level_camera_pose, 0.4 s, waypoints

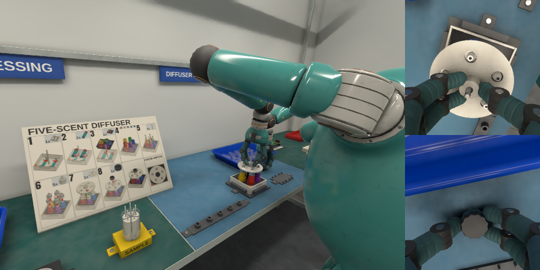R 317 417 897, 5 100 3, 86 -6 50, 21, tips 0 -19 145, 12 19 146, -12 18 146. L 214 323 741, -5 100 5, 81 7 -59, 10, tips 0 13 145, 12 -14 146, -12 -14 146. Base. Camera 436, 1 28 96, 100 -5 0
R579604474505600503586494550021t500500500i500500500m500500500 L553581435495600505581507441010t500500500i500500500m500500500 B500500500

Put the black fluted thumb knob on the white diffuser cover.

R579604474505600503586494550006t500513496i500489497m500491497 L553581435495600505581507441012t500502500i500498500m500499500
